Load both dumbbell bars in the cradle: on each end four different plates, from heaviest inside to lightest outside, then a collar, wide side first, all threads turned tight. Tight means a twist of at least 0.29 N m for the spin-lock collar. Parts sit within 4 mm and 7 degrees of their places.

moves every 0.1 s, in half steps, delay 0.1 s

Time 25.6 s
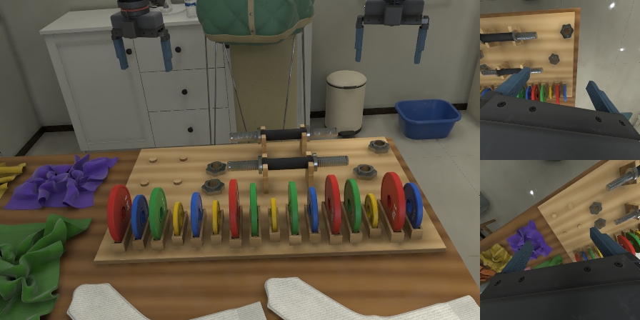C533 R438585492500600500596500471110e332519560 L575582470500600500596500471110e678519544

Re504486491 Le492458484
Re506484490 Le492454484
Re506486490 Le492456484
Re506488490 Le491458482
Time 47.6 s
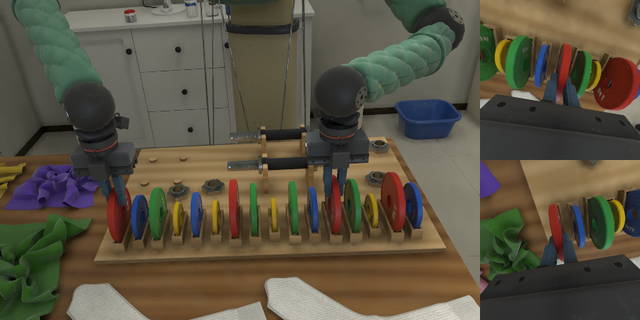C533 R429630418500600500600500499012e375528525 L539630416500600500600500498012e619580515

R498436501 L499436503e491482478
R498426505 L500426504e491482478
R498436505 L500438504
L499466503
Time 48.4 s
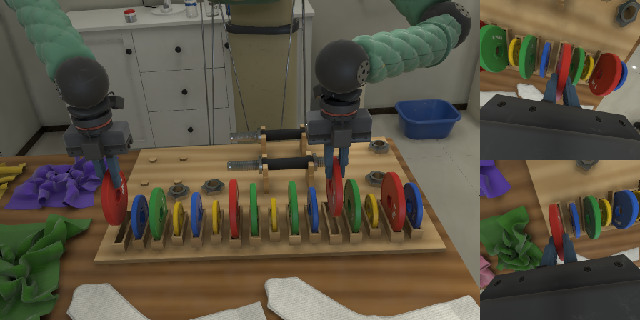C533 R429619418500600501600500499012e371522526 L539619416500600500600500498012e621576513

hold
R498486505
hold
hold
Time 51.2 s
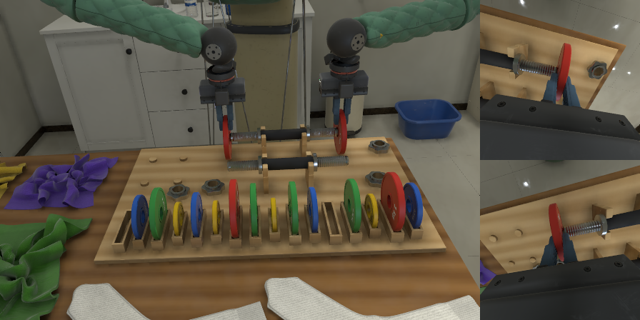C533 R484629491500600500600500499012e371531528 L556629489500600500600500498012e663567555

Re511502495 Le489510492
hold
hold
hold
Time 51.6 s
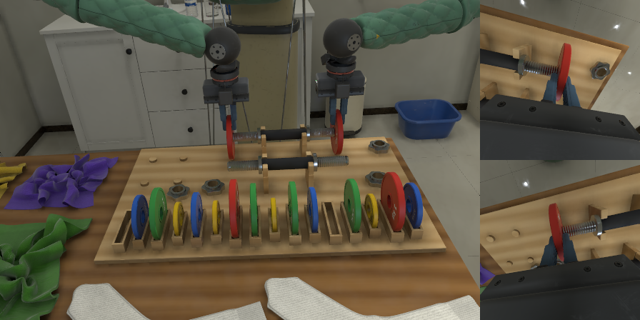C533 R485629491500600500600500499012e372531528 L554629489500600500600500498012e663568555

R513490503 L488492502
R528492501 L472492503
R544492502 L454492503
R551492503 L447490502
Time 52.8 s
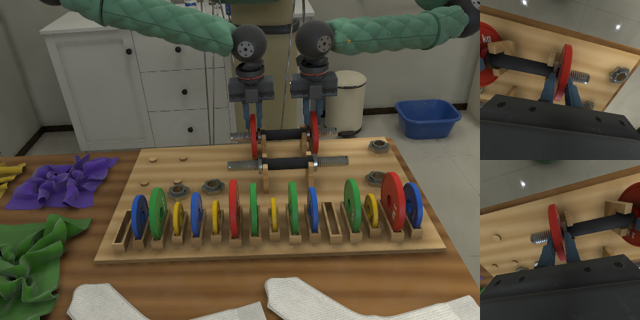C533 R501629491501600500600499499018e385534521 L539629490500600500600500498018e650581549

R498498501
hold
hold
hold
R499480503 L499482503
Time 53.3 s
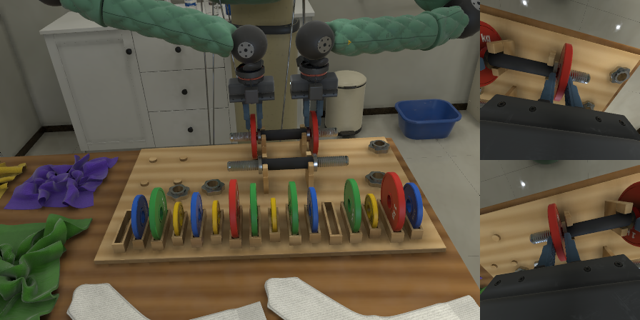C533 R501629490501600500600499499018e385534521 L539629490500600500600500498018e650581549

R499460503 L499466503
R498434501 L499444503
R495422498 L497430499
R484432481 L496432488
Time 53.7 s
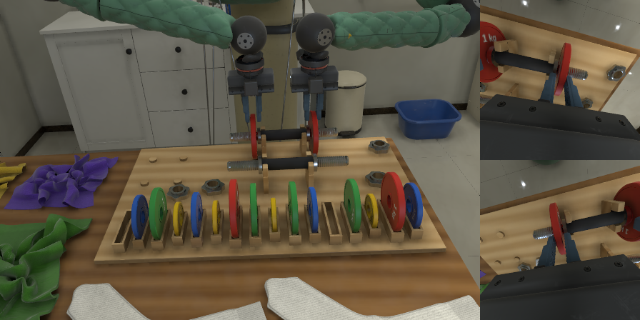C533 R501622490501600500600499499018e383531521 L539623490500600500600500498018e650579548

R471454465 L491446473
R455480440 L483470450
R443500424 L479492432
R435510414 L475504416
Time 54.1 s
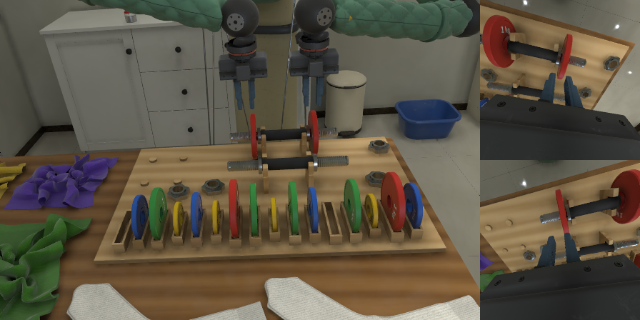C533 R494612481501600500600499499018e378524522 L536612482500600500600500498018e644580539

R435510414498500501503 L474508410500500500503
R436508416 L474508410
R437506418 L475508412
R436506416 L477508411497500499500
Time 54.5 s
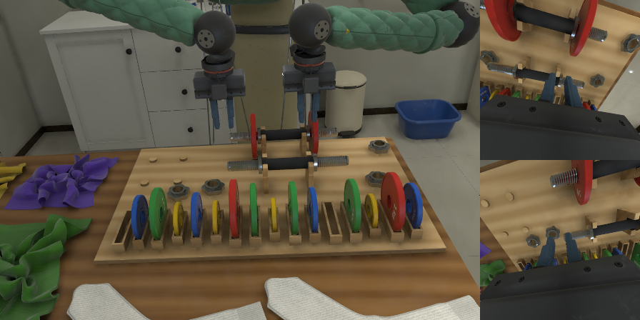C533 R480615462500600500600500499021e375523523 L531615463500600501600500498021e633582530

R435508412 L476508409
R436508416 L474508410
R435508414 L473508408
R437510413 L474508410
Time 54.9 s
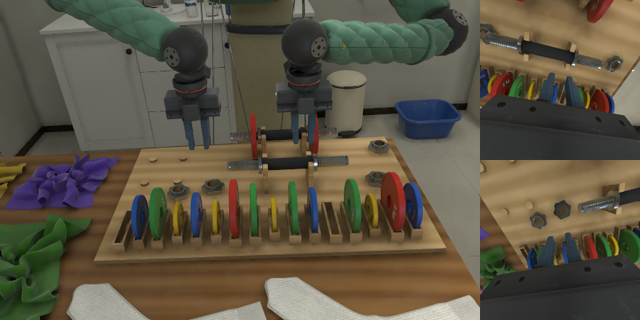C533 R467617444500600500600500499021e376524523 L526617443500600501600500498021e621583520

R437510413500500500503 L476508409498500501503
R441508420 L477508415
R444504426 L477506424
R455502442 L482502444
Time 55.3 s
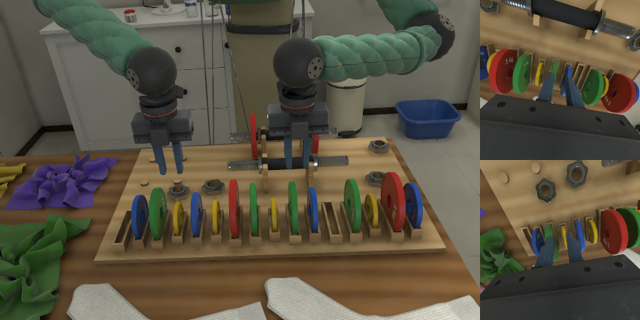C533 R454620425501600501600499499024e380526521 L521620424500600501600500498024e609582511

R470500464 L488500463
R485498483 L494498483
hold
hold
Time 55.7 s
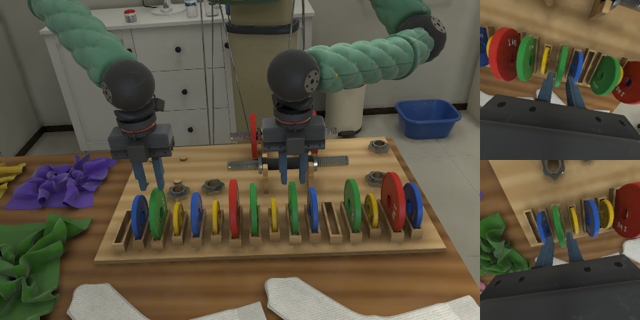C533 R448621418500600501600500499024e382526520 L518621417500600501600500498024e606581508

hold
R499516503 L501514502
R499532503 L500532500
R499540503 L499538503e483506498
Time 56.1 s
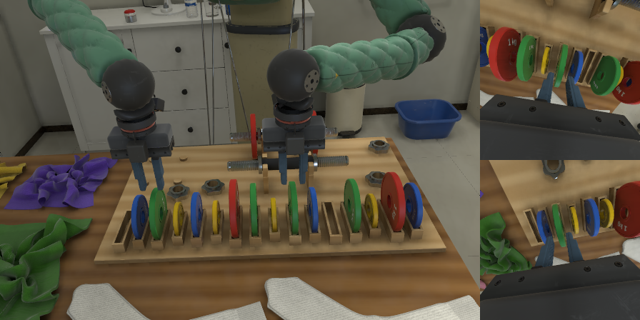C533 R449622418500600500600500499024e383527520 L519622417500600500600500498024e606582508

R499532503498500501476 L499530503500500500476e485504497
R500520504 L500518504
L498506505
hold
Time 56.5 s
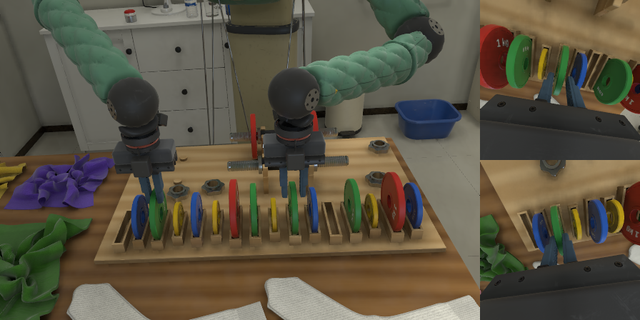C533 R449629418500600500600500499011e384531520 L519629417500600500600500498012e605583510

hold
hold
R499500503
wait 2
R499482503 L499480503
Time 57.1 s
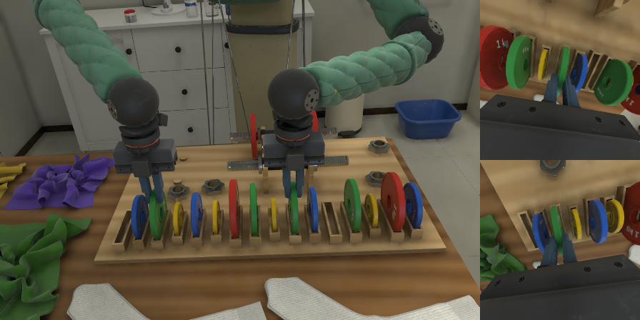C533 R449629418500600500600500499011e385531520 L519629417500600500600500498011e605583509

R499464503 L499460503
R499438503 L498436501
R500426504 L499424503
R498442505 L498444505
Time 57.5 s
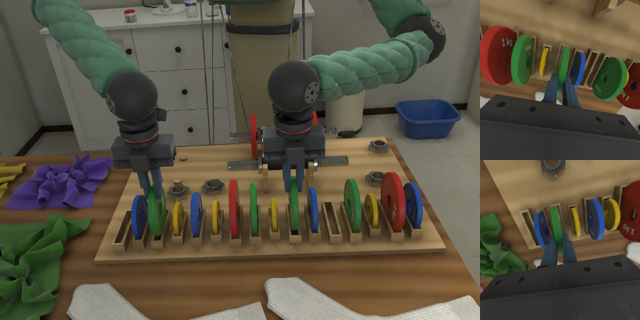C533 R449624417500600500600500499011e383528520 L519624416500600501600500498011e606582509

hold
hold
hold
hold
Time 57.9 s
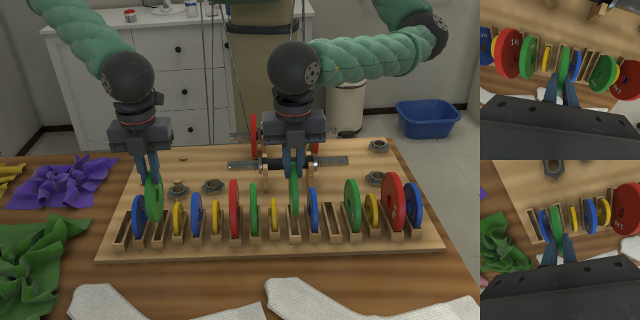C533 R449618418500600500600500499011e381524520 L519618417500600500600500498011e606580507

hold
R498490517 L500478518
R499490532 L500462534
R499490555 L499442555
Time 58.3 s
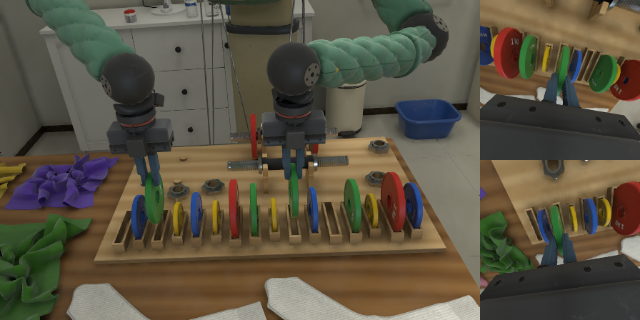C533 R448618419500600500600500499011e379524522 L519616418500600500600500498011e608580508

R504492572e475502513 L501428572e530478498
R505496585e472502516 L513428586e565444491
R515498591e473506518 L525436593e580434497
R523500589e480510515 L547462591e576458521
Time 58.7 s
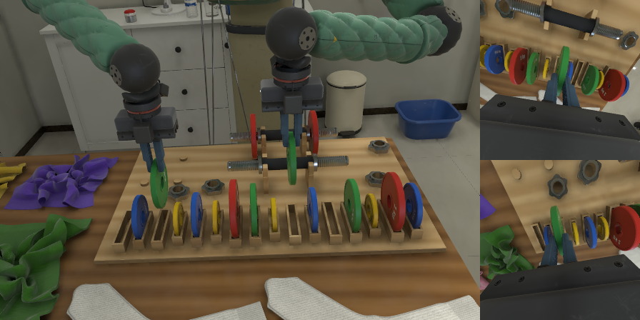C533 R450618434500600499600500499011e369522527 L520604433500600500600500498011e622571510

R528502589e486512512 L563484591e577480544
R535504585502500499500e493514508 L575506585e580486555
R541506584e498516505 L582516581e584480562
R546508584e505518502 L585522578e585472564
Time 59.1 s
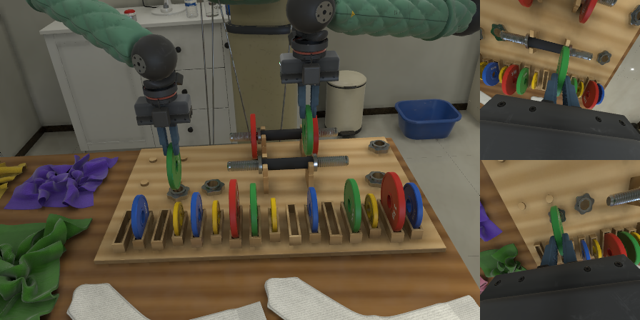C533 R455620450500600499600500499011e365523530 L531602449499600500600501498011e636568518

R545508583e508516498 L582520577
R544508585 L583522579
R545506583 L581522580
R544506581 L573530580
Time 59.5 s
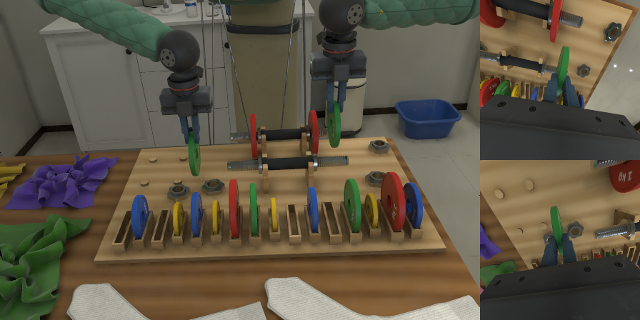C533 R465623467500600500600500499011e364525531 L549608465499600500600501498011e656559533

R544508581 L558542582
R539506576 L532556580
R536506569 L506562573
R526502550 L493550553
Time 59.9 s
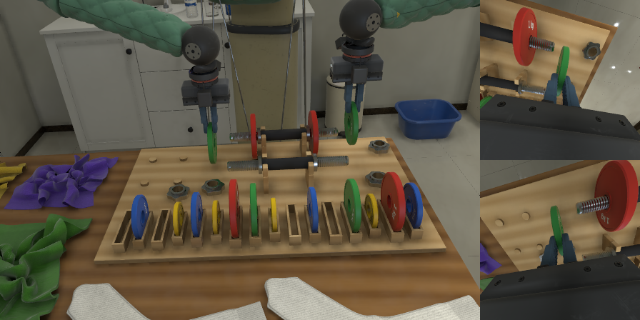C533 R475625483500600500600500499011e365528531 L561618481500600500600500498011e669548546

R520500535 L490534537
R520496517 L483512520
R524494508 L476500510
R528492501 L471492504
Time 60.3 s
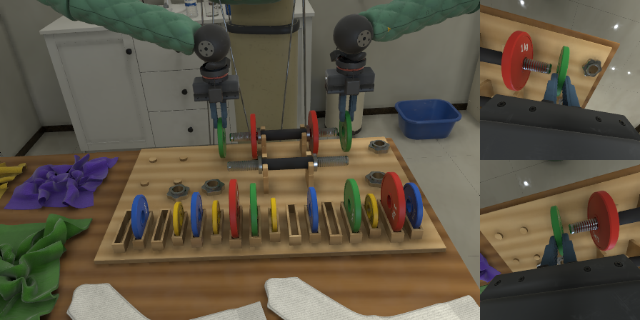C533 R481627491500600500600500499011e368531530 L559627489500600500600500498011e668553549

R526492502 L472492503
R517492502 L481492503
hold
hold
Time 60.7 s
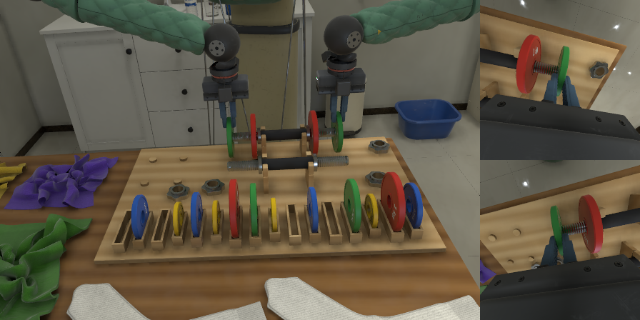C533 R485627491500600500600500499011e371532528 L555627490500600500600500498011e666557547

hold
hold
L498492501
hold
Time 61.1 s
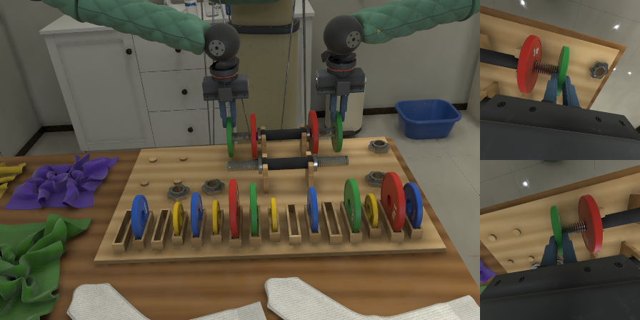C533 R485627491500600500600500499011e371532528 L555627490500600500600500498011e666557547

R499494503
hold
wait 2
R510492502 L486492503
R523492502 L472492503
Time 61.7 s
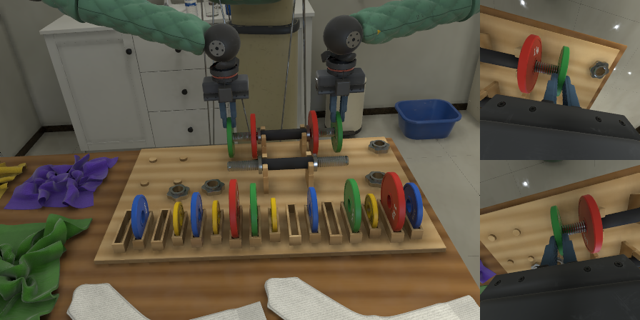C533 R485627491500600500600500499011e371532528 L554627489500600500600500498011e666557547

R533494503 L463492503
R535494502 L465492502
R529492503 L471494504
R520496503500500500510 L479498504500500500510
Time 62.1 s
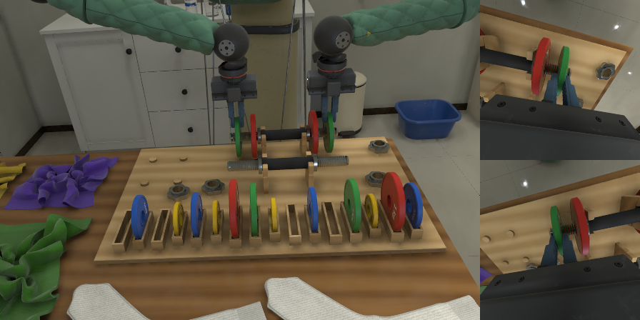C533 R492627490500600500600500499011e377533525 L547627489500600500600500498011e660564545

R511496503500500500506 L487496505500500500506
R504496503 L493494504
L496496502
R501498502
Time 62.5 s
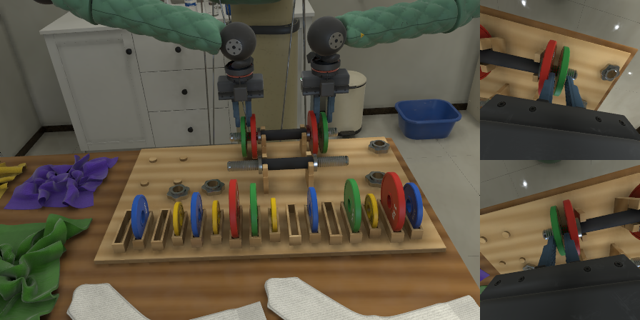C533 R494627490500600500600500499017e379534524 L545627490500600500600500498017e659565544

hold
hold
hold
hold
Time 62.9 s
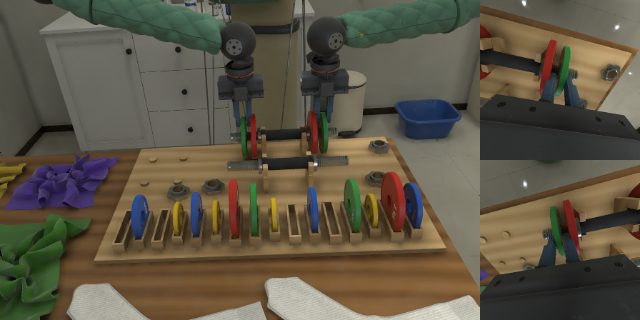C533 R494627490500600500600500499017e379534524 L545627490500600500600500498017e659565544

R499482503 L499484503
R499462503 L499470503
R497438499 L497456499
R490428494 L496452493
R476442476 L493462477
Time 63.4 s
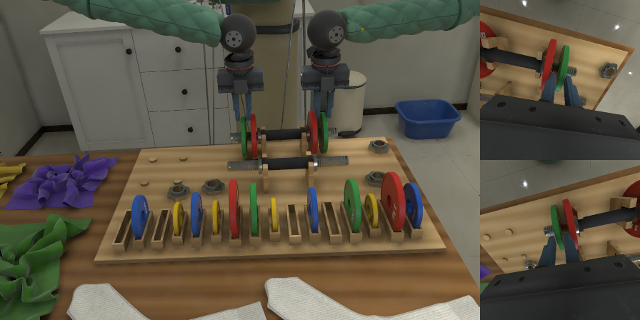C533 R494618490500600500600500499017e377528524 L545621489500600500600500498017e659563542

R465468457 L488478459
R449492436 L484494438
R437506422500500500503 L481502420499500498503
R433514418 L480508413
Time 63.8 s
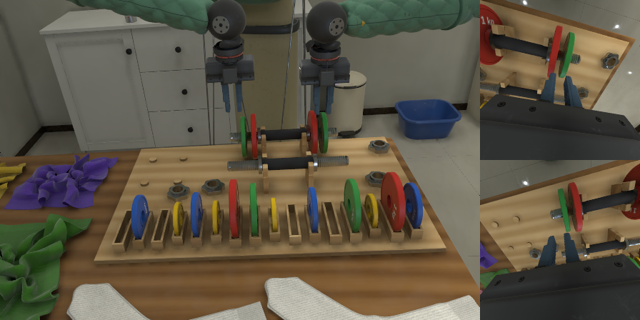C533 R486613479500600500600500499017e372524525 L543618479500600501600500498017e653567536

R435514417 L478506414
R436512418 L479504416498500501500e449518454
R434512419 L481504415
R434512419 L482504417
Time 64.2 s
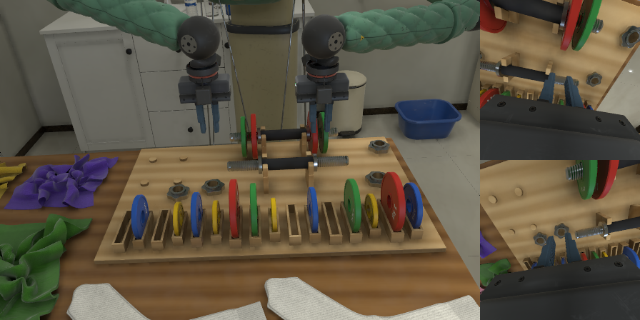C533 R473616463500600501600500499020e370524527 L539620462500600501600500498020e645570530

R432512416 L480506413
R433512418 L478506414
R433512418497500499503 L478506414498500501503
R435512417 L481504415
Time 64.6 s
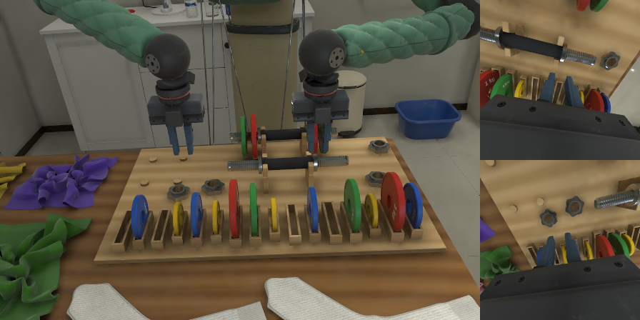C533 R458620443500600501600500499020e371525527 L534622441500600501600500498020e632574519

R434512415 L480504413
R439510421 L480504422
R441510425 L482504430
R453506443 L489502447
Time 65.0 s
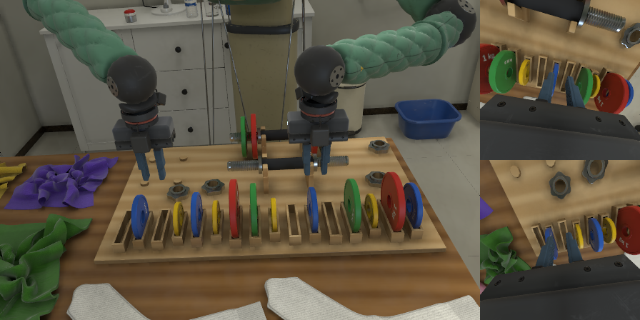C533 R444623425501600500600499499023e375528524 L530624423499600501600501498023e620574511

R469504466 L492500466
R486500485 L496496484
L497494499499500498500
hold
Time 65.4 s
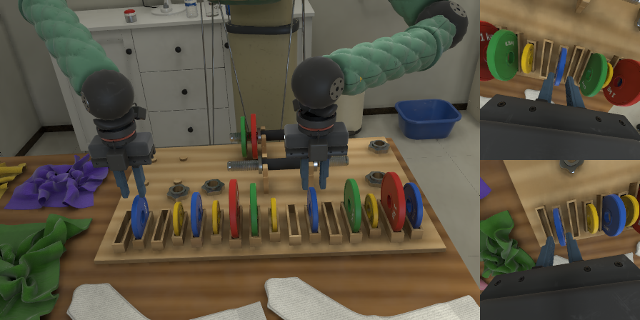C533 R438625418501600500600499499023e377528523 L529625416500600500600500498023e617574508

hold
R498512501 L499514503
R498530501 L498530501
R499536503 L499538503
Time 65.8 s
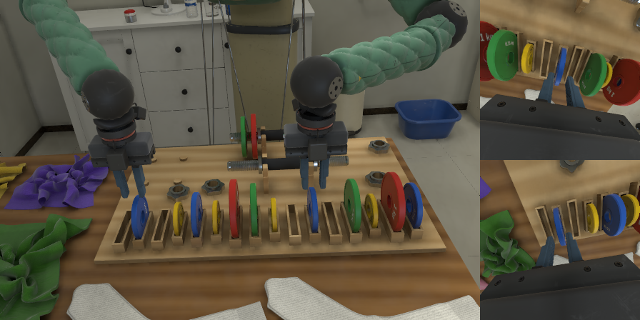C533 R438626418500600500600500499023e378529523 L529625417500600500600500498023e617574508

R499528503500500500477 L499530503500500500477
R499516503 L499518503
R500506504 L499504503
hold
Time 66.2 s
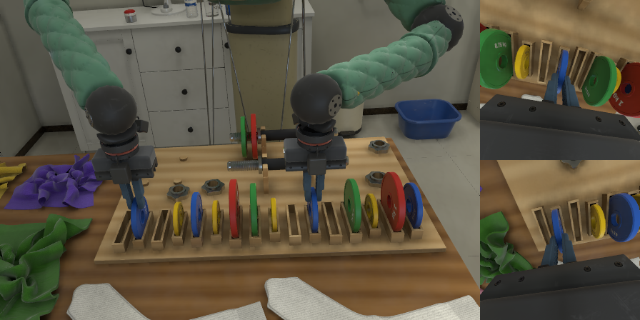C533 R438632418500600500600500499010e380533523 L528632416500600500600500498010e615577509

hold
hold
hold
R500484504 L499484503e492492488
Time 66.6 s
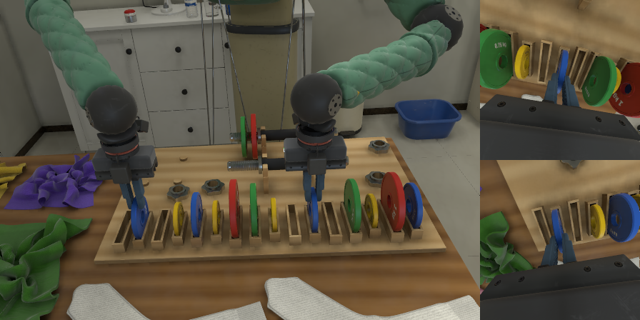C533 R438632418500600500600500499010e380533523 L528632417500600500600500498010e615577509

R500466504 L499464503
R499440503 L499440503
R498432505 L498432505
R498444505 L498446505
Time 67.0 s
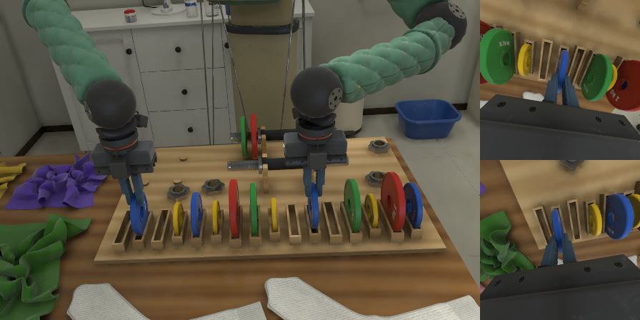C533 R439626418500600500600500499010e377528523 L529626416500600501600500498010e617573508

R498474505 L500472504
hold
hold
hold
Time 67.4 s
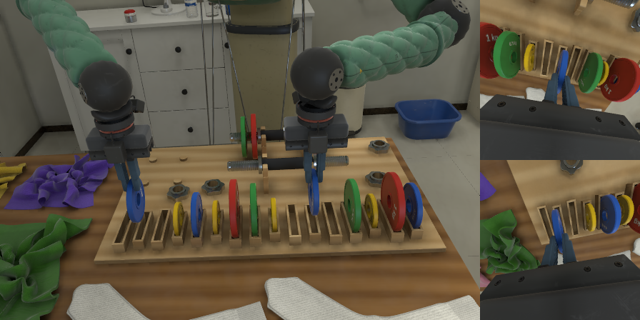C533 R438621418500600500600500499010e376527523 L529621417500600500600500498010e618573508

hold
R506484515 L505484518
R513476529e508496494 L514472536
R527482552e496494502 L526458559
